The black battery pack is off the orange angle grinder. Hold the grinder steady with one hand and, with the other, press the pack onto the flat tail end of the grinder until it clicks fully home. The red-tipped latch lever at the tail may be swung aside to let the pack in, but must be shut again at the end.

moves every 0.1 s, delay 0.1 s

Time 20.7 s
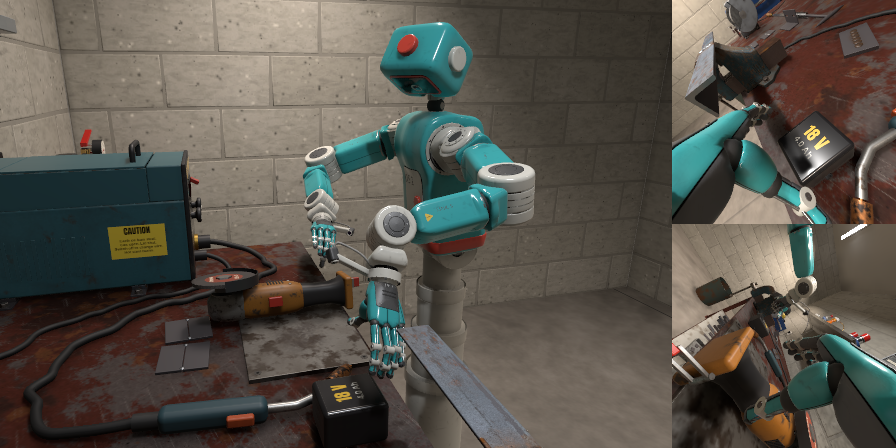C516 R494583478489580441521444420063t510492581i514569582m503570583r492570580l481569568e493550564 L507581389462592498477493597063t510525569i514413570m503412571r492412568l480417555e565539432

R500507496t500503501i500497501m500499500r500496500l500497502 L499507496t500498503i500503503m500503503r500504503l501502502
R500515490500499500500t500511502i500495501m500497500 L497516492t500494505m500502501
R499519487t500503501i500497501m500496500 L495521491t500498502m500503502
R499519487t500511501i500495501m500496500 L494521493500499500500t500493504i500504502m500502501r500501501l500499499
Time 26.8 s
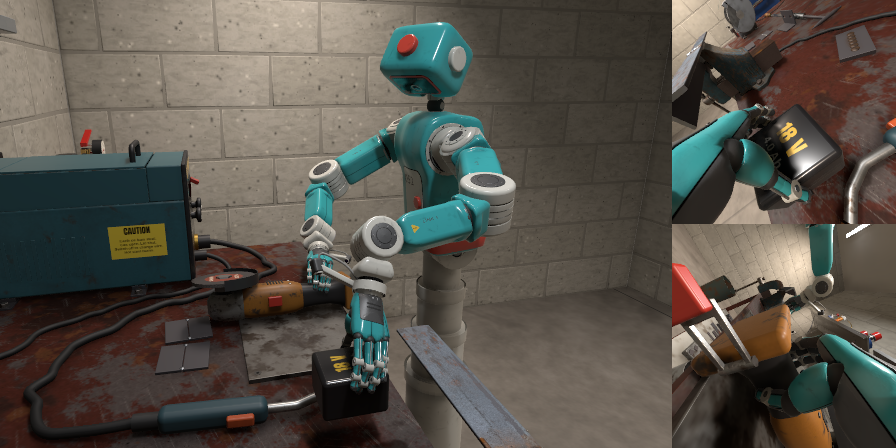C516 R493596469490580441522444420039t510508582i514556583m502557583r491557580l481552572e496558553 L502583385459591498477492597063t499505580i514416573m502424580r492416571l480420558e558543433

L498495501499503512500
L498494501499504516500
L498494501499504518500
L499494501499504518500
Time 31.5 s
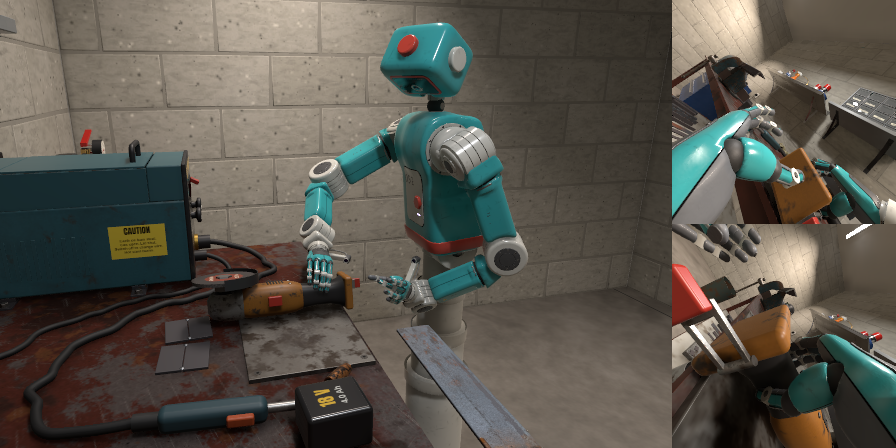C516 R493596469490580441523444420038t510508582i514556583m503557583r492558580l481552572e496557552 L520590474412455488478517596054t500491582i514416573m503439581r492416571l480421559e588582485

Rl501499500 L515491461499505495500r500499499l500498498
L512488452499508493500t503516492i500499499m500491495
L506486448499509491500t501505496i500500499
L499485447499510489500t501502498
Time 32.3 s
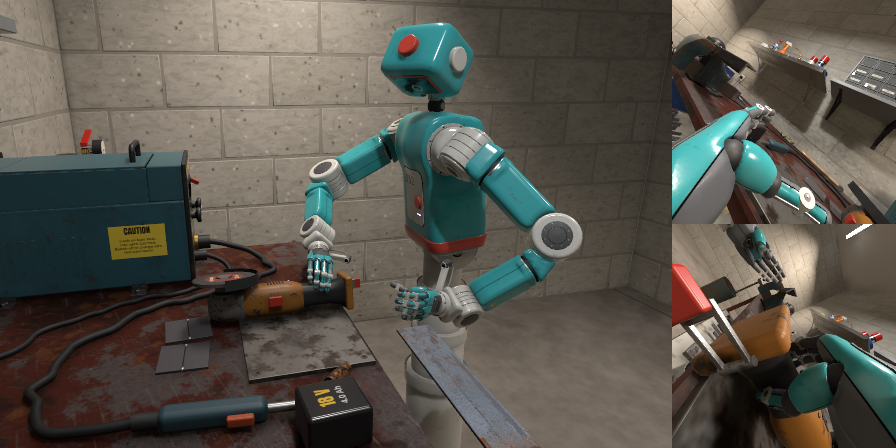C516 R493596469490580441523444420039t510508582i514556583m503557583r492558580l482552572e496557552 L522581434403480511506522597063t510522573i514416573m503416574r492415571l480419557e596561452

L480487451500506486500e481473467
L478489452501505486500e476473469
L476491453501503485500
L475492455501502484500
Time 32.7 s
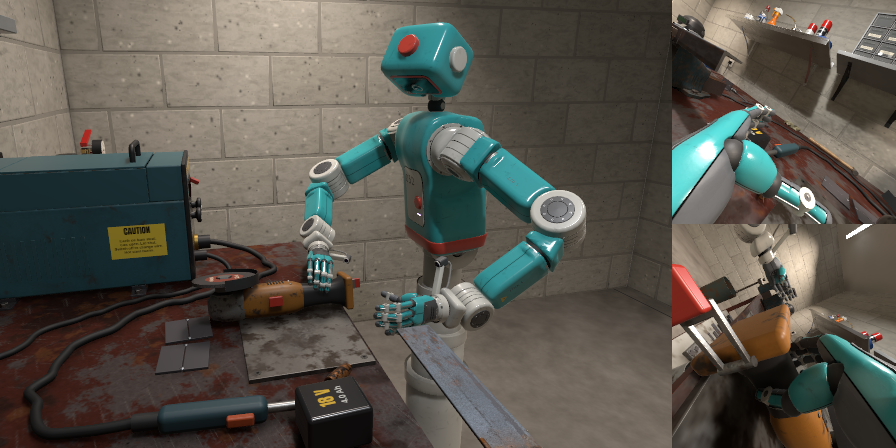C516 R493596469490580441523444420039t510508582i514556583m503557583r492558580l482552572e496557552 L512577413402499520519518596063t510522573i514416573m503416574r492415571l480419557e587550439

L477494460502500484500
L479495466502498484500
L481496471502495484500
L483498476502494483500
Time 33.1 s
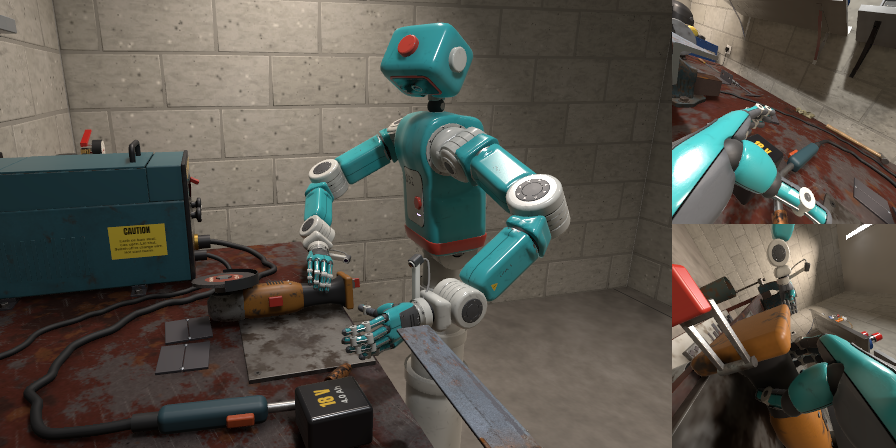C516 R493596469490580441523444420039t510508582i514556583m503557583r492558580l482552572e496557553 L502575395404522519522510597063t510522573i514416573m503416574r492415571l480419557e576545434

L486500482503493483500
L489500487502491483500
L491500493502491483500e487515503
L495501496503491483500e487511503
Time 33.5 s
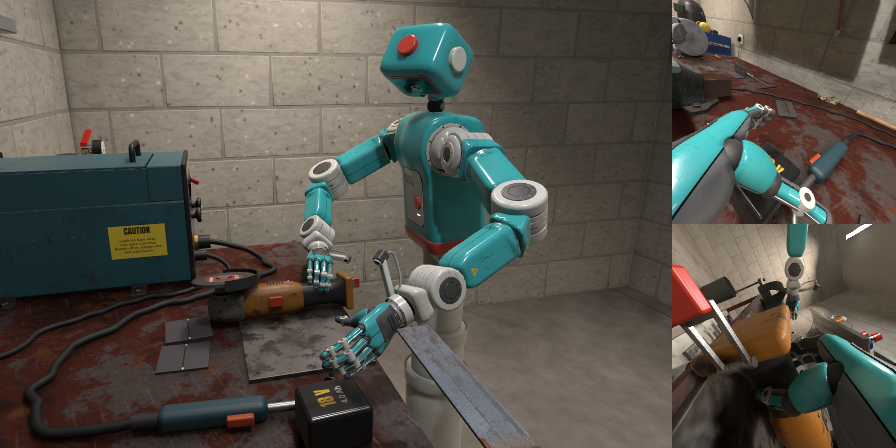C516 R493596469490580441523444420039t510508582i514556583m503557583r492558580l482552572e496557553 L496577387411545510512501599063t510522573i514416573m503416574r492415571l480419557e569550434

L498501499503491484500
L501502501503490484500
L504501502503490484500
L505501504503491483500
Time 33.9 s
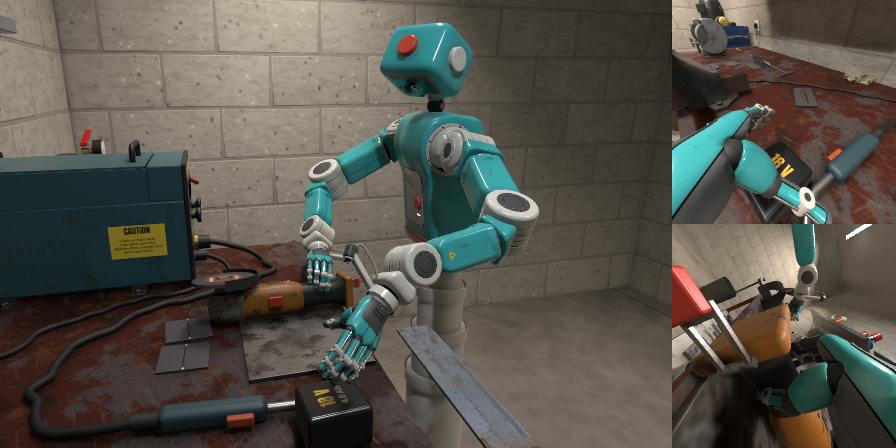C516 R493596469490580441523444420039t510508582i514556583m503557583r492558580l482552572e496557553 L495578385424565501498496600063t510522573i514416573m503416574r492415571l480419557e565551435

L506502505503491483500
L507502505503491483500
L509501505504492483500
L510501505504492483500
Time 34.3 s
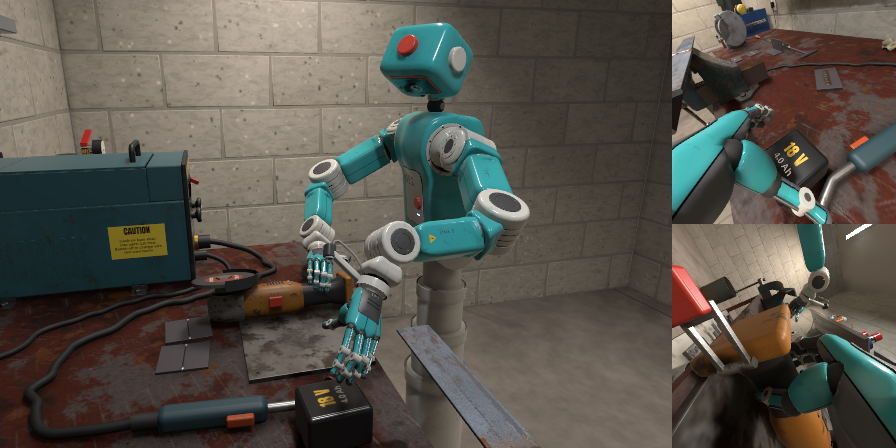C516 R493596469490580441523444420039t510508582i514556583m503557583r492558580l482552572e496557553 L498580386442582496483493598063t510522573i514416573m503416574r492415571l480419557e561551435

L509501505503493485500
L508501505503494488500
L506500504502496492500
hold
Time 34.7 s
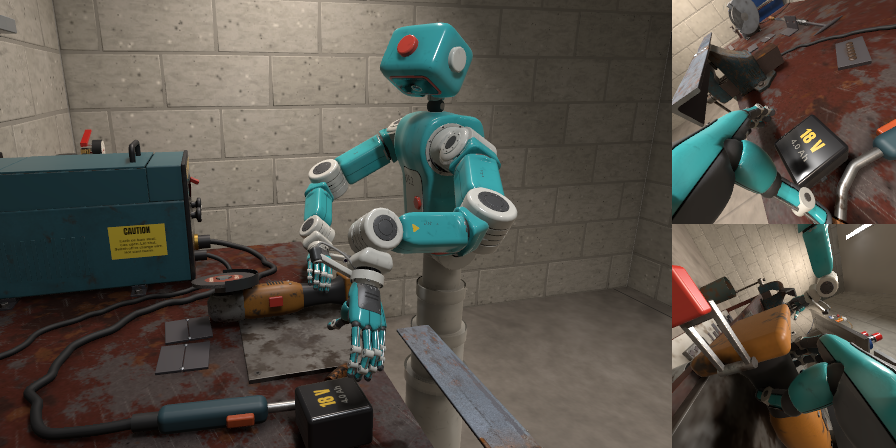C516 R493596469490580441523444420039t510508582i514556583m503557583r492558580l482552572e496557553 L501581387460592496472493596063t510522573i514416573m503416574r492415571l480419557e557550435

hold
hold
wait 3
L502499503
hold
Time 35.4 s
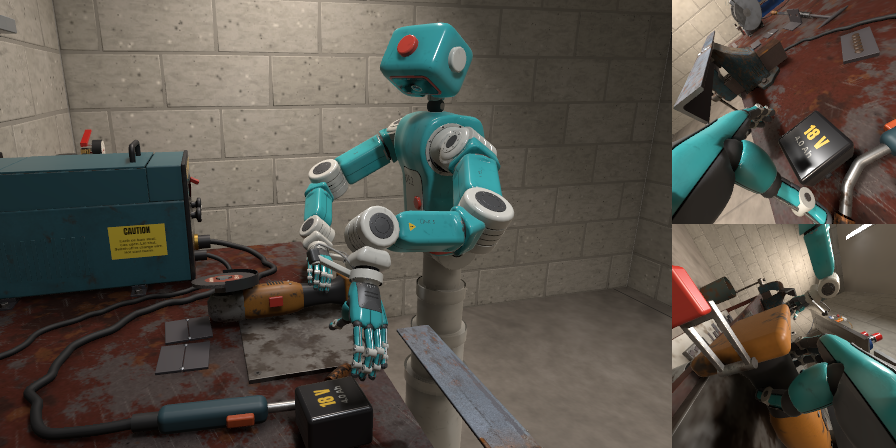C516 R493596469490580441523444420039t510508582i514556583m503557583r492558580l482552572e496557553 L502581388462592496472493596063t510522573i514416573m503416574r492415571l480419557e557550435

hold
L501500501
L499507496
Rt505538483l500499500 L497515491
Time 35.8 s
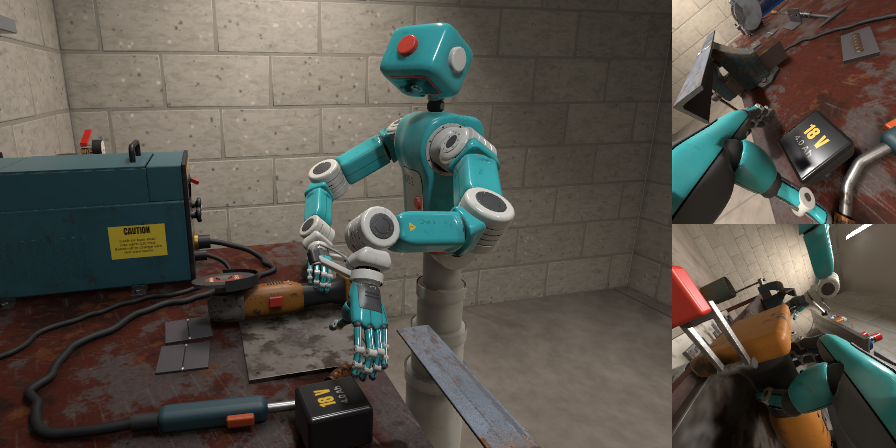C516 R493596469490580441523444420039t510508582i514556583m503557583r492558580l482552572e496557553 L501582387462592496472493596063t510522573i514416573m503416574r492415571l480419557e556551435

L495521490500499500500
L494522492
L495519497
L496515501
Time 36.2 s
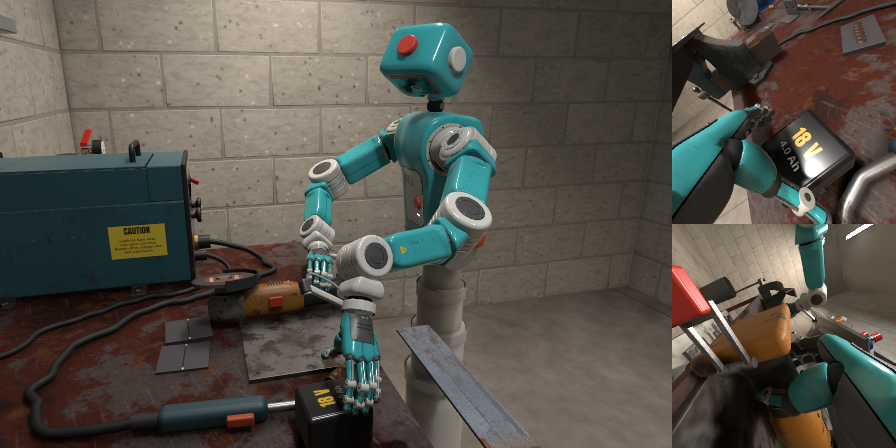C516 R493596469490580441523444420039t510508582i514556583m503557583r492558580l481552572e496557553 L499591383462592496471492595063t510522573i514416573m503416574r492415571l480419557e547553438

L496512503
L497509503
L499505503
hold
